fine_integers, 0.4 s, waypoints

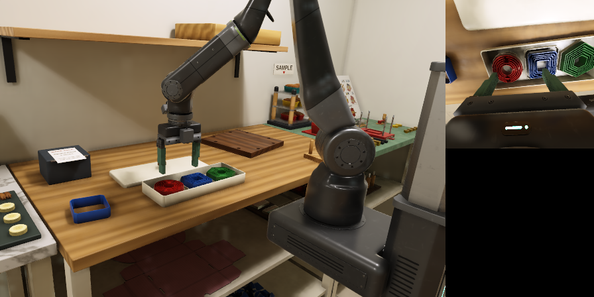R 406 244 941, 0 -1 -100, -4 -100 1, 96. Base. Camera -310 741 1270, 70 -65 -30, -66 -75 6
40556,24371,94107,31357,-630,13,9599,0,0,0

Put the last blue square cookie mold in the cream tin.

41681,40985,94321,31329,-2225,-4,9592,-1,21,0
